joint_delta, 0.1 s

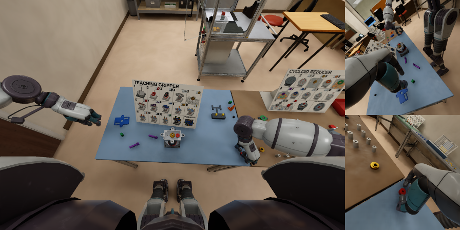R joints 36 73 -75 121 66 -97 -154, 240 -430 6, -1 -1 -100, -89 -46 1, 17, tips 24 32 133, 25 84 136, 9 54 93. L joints 34 98 -52 124 122 -52 -82, 349 398 225, 0 -1 -100, 0 100 -1, 9, tips 21 -37 153, 23 -79 155, 9 -54 93. Torso joints 565. Base. Head 0 60. Camera 99 0 748, 50 0 -87, 0 -100 0

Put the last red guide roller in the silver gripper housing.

R501498500495504497496493t500504500i501495500m500500500 L500500500500500500500501t500499500i500501500m500500500 B500500500
